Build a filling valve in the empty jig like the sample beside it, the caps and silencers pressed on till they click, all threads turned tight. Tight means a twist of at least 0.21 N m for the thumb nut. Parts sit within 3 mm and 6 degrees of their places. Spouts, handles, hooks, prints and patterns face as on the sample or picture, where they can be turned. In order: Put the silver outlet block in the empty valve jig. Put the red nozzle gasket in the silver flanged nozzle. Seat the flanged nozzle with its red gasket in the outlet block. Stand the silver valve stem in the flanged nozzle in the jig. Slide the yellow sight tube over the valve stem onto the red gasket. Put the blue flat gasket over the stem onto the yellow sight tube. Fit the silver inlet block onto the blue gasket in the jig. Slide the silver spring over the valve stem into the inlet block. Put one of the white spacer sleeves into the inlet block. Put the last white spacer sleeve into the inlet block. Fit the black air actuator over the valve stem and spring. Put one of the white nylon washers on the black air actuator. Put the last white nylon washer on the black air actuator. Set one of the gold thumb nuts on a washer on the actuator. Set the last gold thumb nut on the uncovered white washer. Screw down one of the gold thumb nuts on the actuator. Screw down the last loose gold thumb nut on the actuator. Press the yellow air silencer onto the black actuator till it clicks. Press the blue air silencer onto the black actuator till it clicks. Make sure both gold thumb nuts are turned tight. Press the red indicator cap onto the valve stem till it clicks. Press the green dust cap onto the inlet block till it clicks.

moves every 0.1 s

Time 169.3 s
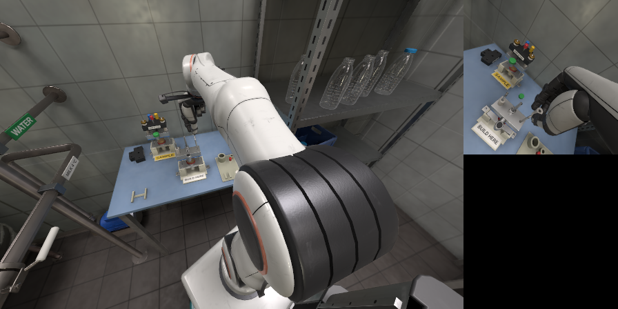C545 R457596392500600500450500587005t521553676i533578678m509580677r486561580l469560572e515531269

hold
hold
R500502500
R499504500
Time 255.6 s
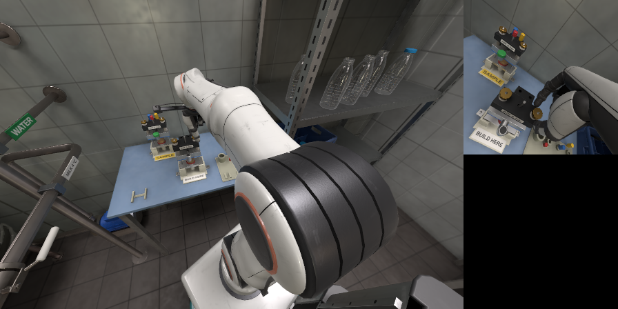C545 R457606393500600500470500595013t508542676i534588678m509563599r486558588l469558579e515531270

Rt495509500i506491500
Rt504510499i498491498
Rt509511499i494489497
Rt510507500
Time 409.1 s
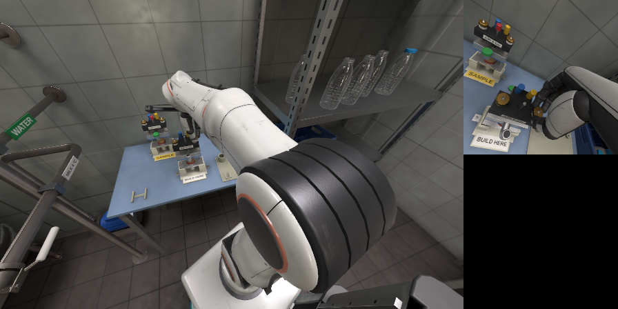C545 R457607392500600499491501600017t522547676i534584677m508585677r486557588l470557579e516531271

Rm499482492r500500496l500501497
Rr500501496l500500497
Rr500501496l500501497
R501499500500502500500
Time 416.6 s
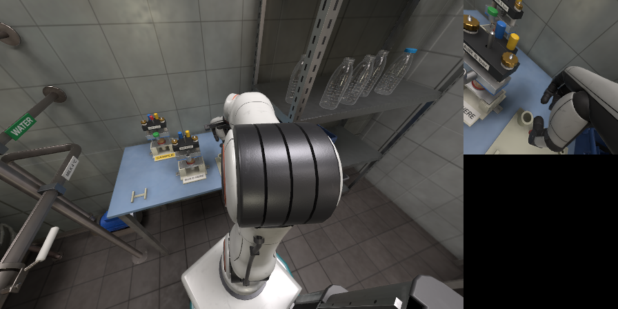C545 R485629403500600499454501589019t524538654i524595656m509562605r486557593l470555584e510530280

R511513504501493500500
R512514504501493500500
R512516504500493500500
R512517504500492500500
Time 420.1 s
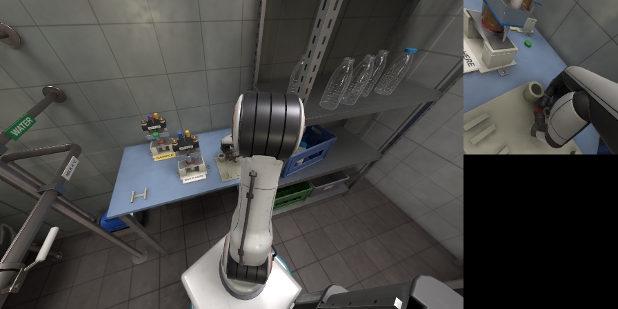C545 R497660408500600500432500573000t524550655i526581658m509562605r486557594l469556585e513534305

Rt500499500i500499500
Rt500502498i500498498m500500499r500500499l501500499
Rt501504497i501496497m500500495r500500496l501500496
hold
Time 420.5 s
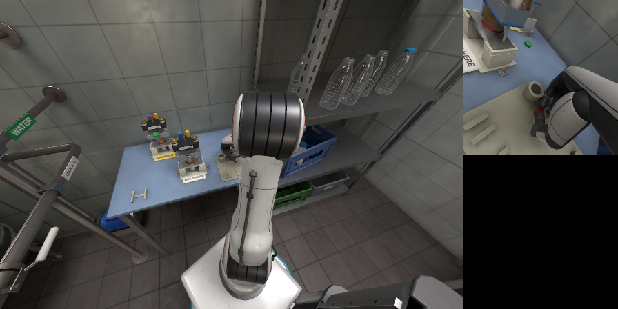C545 R497660408500600500432500573000t524550655i526580657m509562602r486557591l470556582e513534305

Rt501505498i501495498m500500495r500500496l501501496
Ri500495498m500500496r500500496l501501496
Rm500500496r500501496
Rm500500496r500501496l500501497
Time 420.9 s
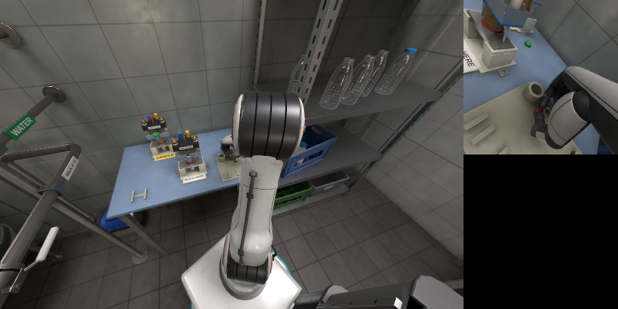C545 R497660408500600500432500573000t525550655i526580657m509562596r486558586l470557578e513534305

Rm500500496r500501496l500501497
Rm500500496r500501496l500501497
R500498499m500500496r500501496l500501497
R500497499
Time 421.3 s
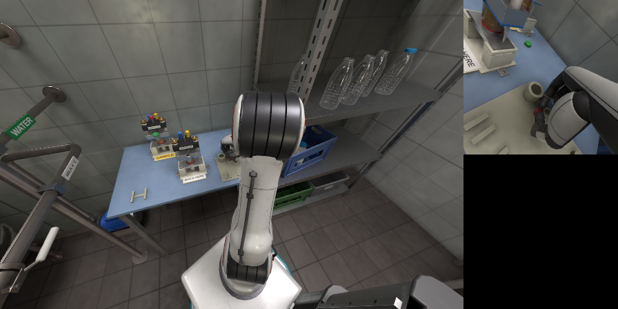C545 R497659408500600500432500573000t525550655i526580657m509562591r486559581l469559574e513534305

R500495500m500502498r499502498l500501498
R500492500
R500486499
R500479499
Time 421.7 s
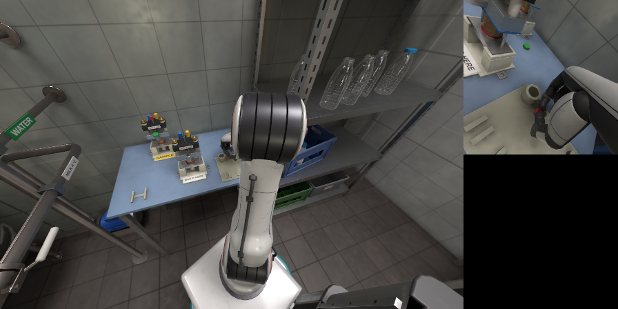C545 R497655408500600500432500573001t525550655i526580657m509564590r485560580l469559572e513533303

R500471500
R498466499
R494460497499498500500
R489456496499497500500
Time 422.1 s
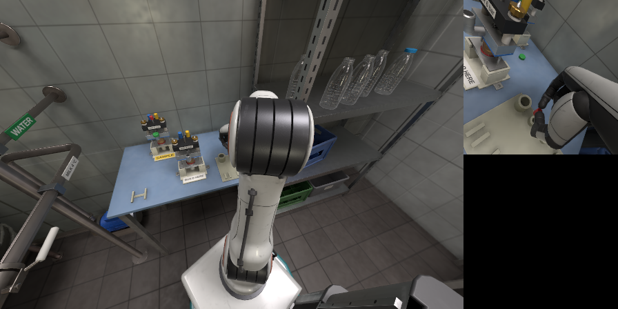C545 R496639408500600500431500572001t525550655i526580657m509564590r485560580l469559572e512531295

R483455494500496500500
R477456491500495500500
R473458490499494500500
R469460489499493500500
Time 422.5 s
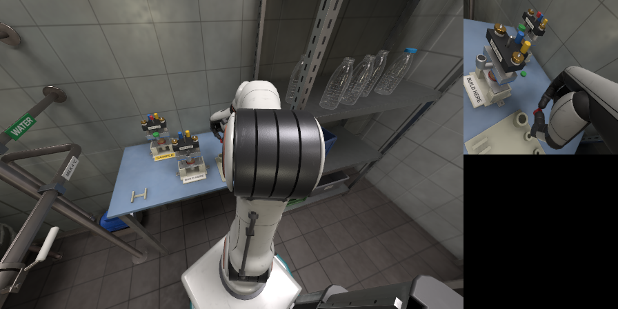C545 R485620404500600500425500566001t525550655i526580657m509564590r485560580l469559572e510530286

R466464488499492500500
R464465487499492501500
R463468487499492501500
R461471486500491501500
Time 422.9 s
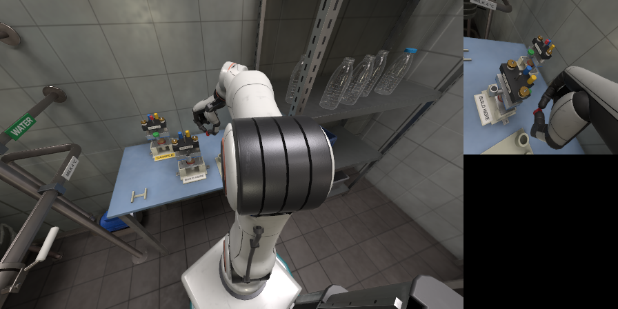C545 R469605398501600500418501557001t525550655i526580657m509564590r485560580l469559572e510530282

R461475486500491501500
R462478486499492501500
R466484488499493501500
R471490490500493501500
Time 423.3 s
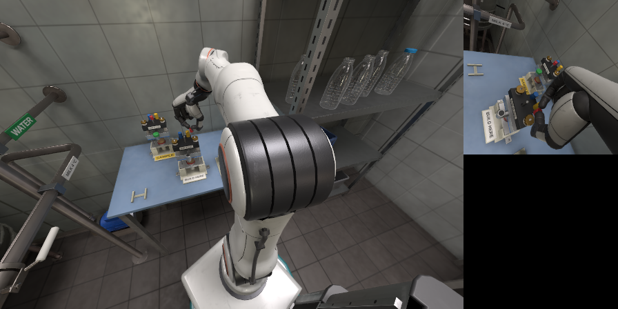C545 R454597393501600500411501547001t525550655i526580657m509564590r485560580l469559572e510530282

R476495491500494501500
R481500493499496501500
R488507495499498501500
R494512498500499501500
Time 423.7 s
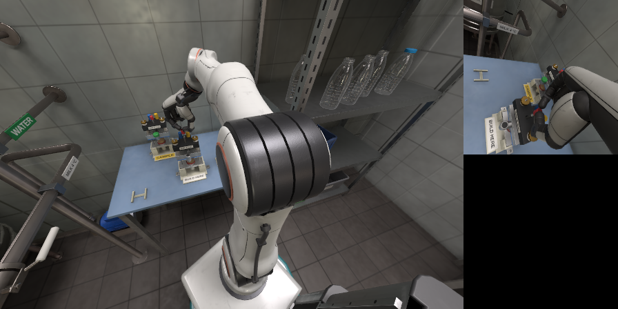C545 R446598390501600499409501542001t525550655i526580657m509564590r485560580l469559572e510530283

R498509499
hold
hold
hold
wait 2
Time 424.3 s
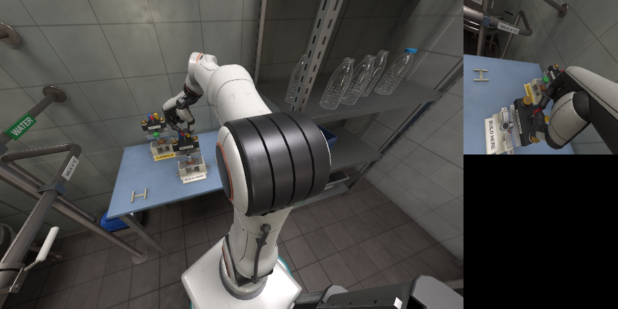C545 R446600390500600500409500542001t525550655i526580657m509564590r485560580l469559572e510530283

R502499500
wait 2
R500500499
hold
R501501500
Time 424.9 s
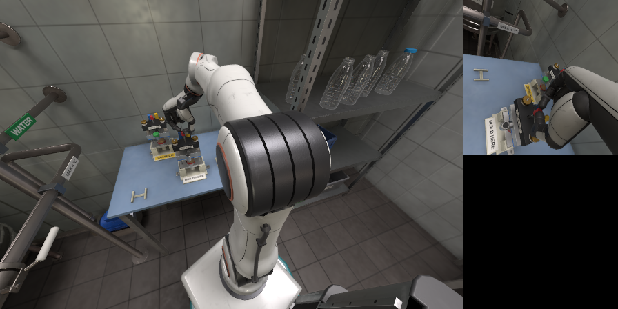C545 R446600390500600500409500542001t525550655i526580657m509564590r485560580l469559572e510530283

R501502500
R501504500
R501505500
R501505500
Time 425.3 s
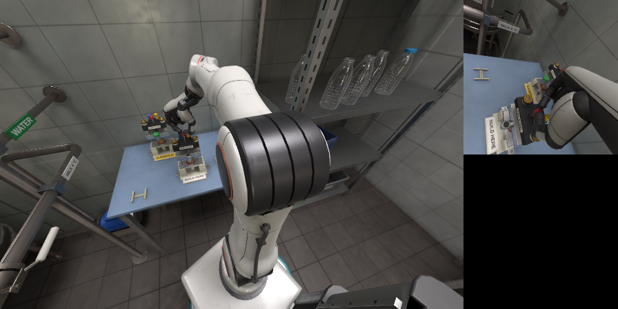C545 R447602390500600500409500542001t525550655i526580657m509564590r485560580l469559572e510530283

R500504500
R500503500t500506497m500500499r500501499
R500504499
R501503499
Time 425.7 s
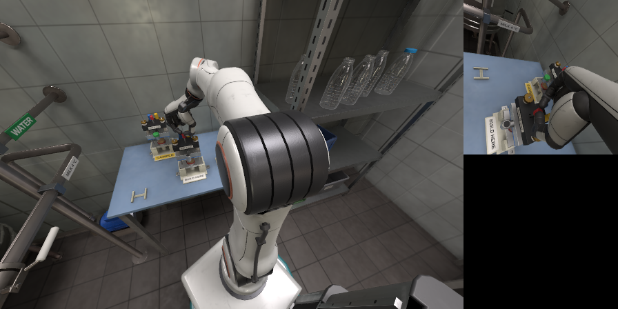C545 R446603390500600500409500542001t524550655i526580657m509564589r486561579l469559572e510530283

hold
hold
hold
R500501500t500508496i501493496m500500501r500500501l501500501
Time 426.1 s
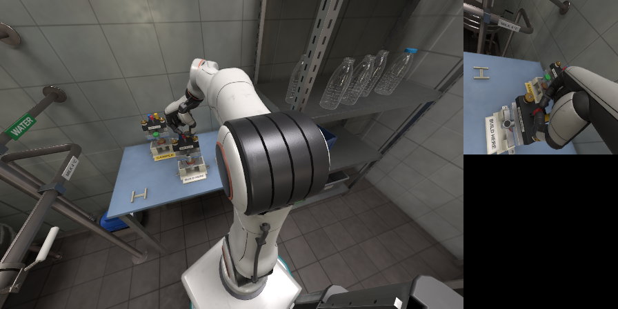C545 R446604390500600500409500542001t524550655i526580657m509564589r486561579l469559572e510530283

R500503500t501511495i502490495
R501505499t501512495
R501507499r500501499
R501509499l500500499
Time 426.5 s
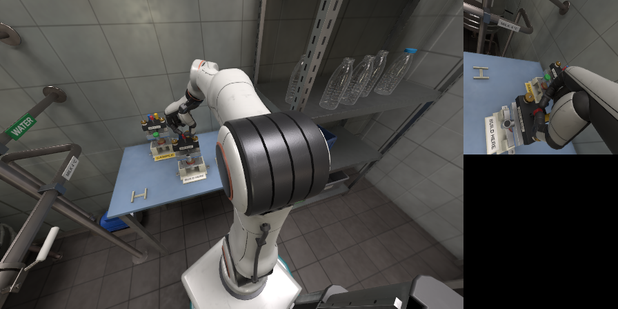C545 R446604391500600500409500542001t524550654i526580657m509564590r486561580l469559573e509530283

R500510500
R500512500
R500514499
R501515499
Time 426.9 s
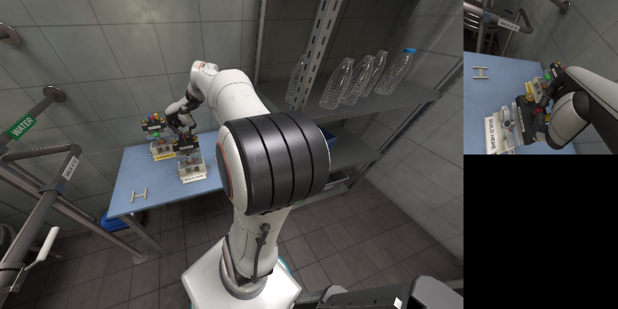C545 R442606387500600501409499542001t524549654i526580656m509564590r486561579l468559572e505531280

R501516499
R500517499
R500500501500500500500
R500499500499500500500t502510497m500500499
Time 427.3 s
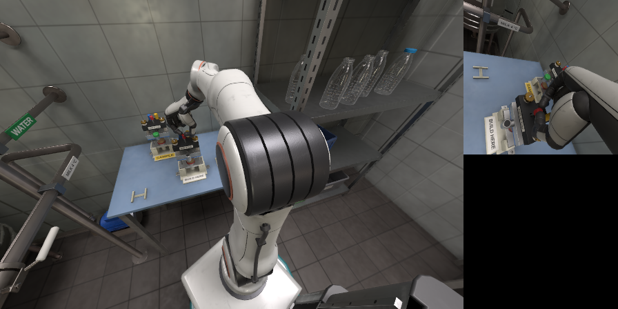C545 R446604391500600501409499542000t523550654i526580657m509564590r486561579l468559572e509530283

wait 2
Rt502511495i502489494m500500501
hold
Rt502510496i502490495
R501500499t502509496i502491496m500500499
R501499499t502508497i502492497
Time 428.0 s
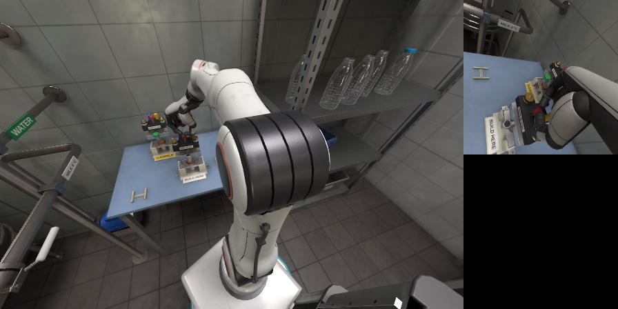C545 R447604390500600500409500542000t523550655i526580657m509564590r486561579l468559572e510530283

Rt501507497i501493497
Rt501505498i500496498
Rm500500501l501500501
Rt501504498i501497498m500500502r500499501
